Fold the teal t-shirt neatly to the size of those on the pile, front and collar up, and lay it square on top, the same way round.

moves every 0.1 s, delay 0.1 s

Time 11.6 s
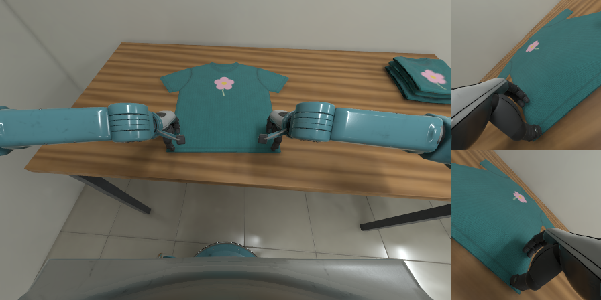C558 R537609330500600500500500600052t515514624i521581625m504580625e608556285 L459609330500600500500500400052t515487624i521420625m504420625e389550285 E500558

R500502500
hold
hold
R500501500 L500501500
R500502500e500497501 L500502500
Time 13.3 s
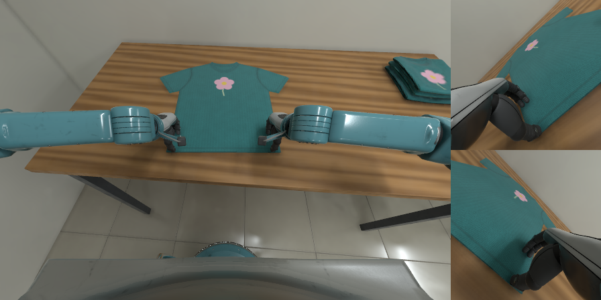C558 R537611330500600500500500600052t515513624i521581625m504580625e608556285 L459611330500600500500500400052t515487624i521420625m504420625e389551285 E500558

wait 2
Rt500505500i500495500m500495500 L500501500t501494500i500505500m500505500
hold
R500502500i500495500m500495500 L500502500
Rt500504500i500495500m500495500 Lt500496500i500504500m500505500
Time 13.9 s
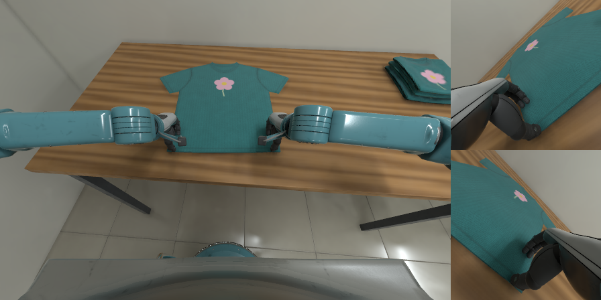C558 R537611330500600500500500600045t515516624i521577625m504576625e608556285 L460611330500600500500500400044t515483624i521424625m504424625e389551285 E500558

Rt500504500i500495500m500495500 Lt500496500i500504500m500505500
Rt500504500i500495500m500495500 Li500504500
Rt500505500i500495500m500495500 Lt500496500i500504500m500505500
Rt500505500i500495500m500495500 Lt500496500i500504500m500505500
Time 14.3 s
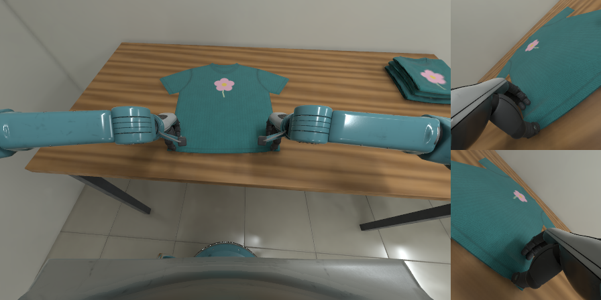C558 R537611330500600500500500600037t515519625i521571625m504571625e608556285 L460611330500600500500500400038t515481624i521428625m504429625e389551285 E500558

Rt500505500i500495500m500495500 Lt500496500i500504500m500505500
Rt500505500i500495500m500495500 Lt500495500i500504500m500505500
Rt500506500i500495500m500495500 Li500504500m500505500
Rt500506500i500495500m500495500 Lt501495500i500504500m500505500
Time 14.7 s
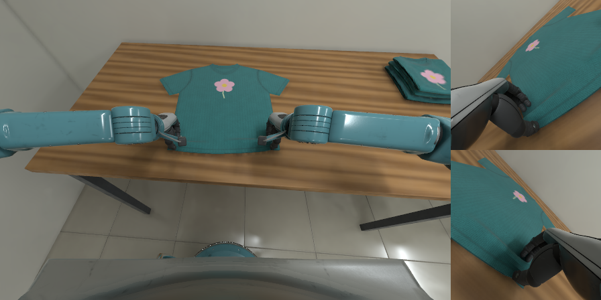C558 R537611330500600500500500600028t515523625i521566625m504565625e608556285 L460611330500600500500500400029t515478624i521432625m504434625e389551286 E500558

Rt500506500i500495500m500495500 Lt501495500i500504500m500505500
Rt500506500i500495500m500495500 Lt501494500i500504500m500505500
Rt500507500i500494500m500494500 Lt500494500i500504500m500505500
Rt500507500i500494500m500494500 Lt500494500i500504500m500505500
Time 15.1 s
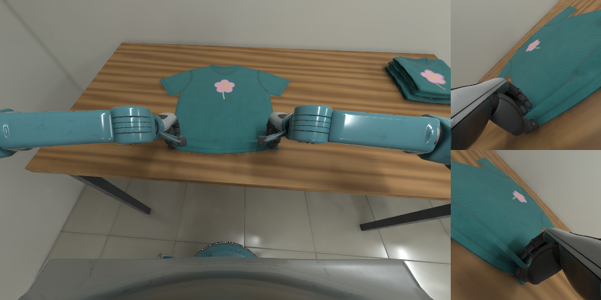C558 R537610330500600500500500600016t515528625i521560626m504559626e608556285 L460611330500600500500500400020t515474625i521437625m504440625e389551286 E500558

Rt500507500i500494500m500494500 Lt500494500i500505500m500505500
Rt500507499i500493499m500494499 Lt500494500i500505500m500505500
Rt500508499i500493499m500494499 Lt500494500i500505500m500505500
Rt500507499i500494499m500494499 Lt500493500i500505500m500506500
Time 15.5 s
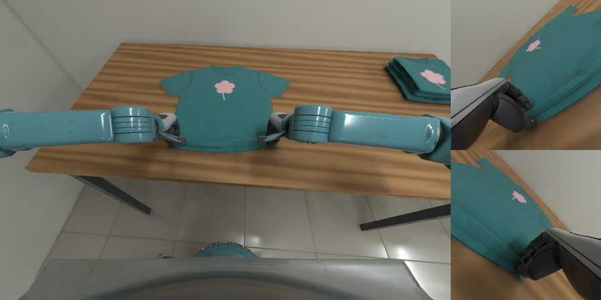C558 R537610330500600500500500600003t515535625i521553626m504553626e608556285 L460611330500600500500500400009t515468625i521442625m504446626e389551286 E500558

Rt500502499i500495499m500495500 Lt500493500i500505500m500506500
Rt501509497i499495498m500497498 Lt501493500i500505500m500506500
Rt502523492i498486495m501493496 L499503501500499500500t501497499i500506499m500504499
Rt504535484i497480490m501489493 L499503500i500507499m500502499
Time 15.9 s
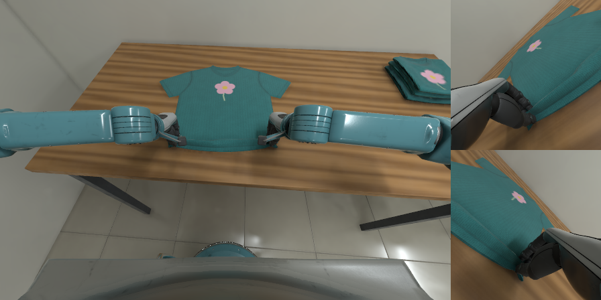C558 R537610331500600500500500600000t515535625i521550625m504550626e608556285 L460610330500600501500501400002t515465626i521447626m504450627e389551286 E500558

Rt505538481i497477488m501488493 Lt501487496m500505497
Lt502473491i498513494m501509495
Lt504462483i497520489m501513492
Lt505459480i498522488m501514492
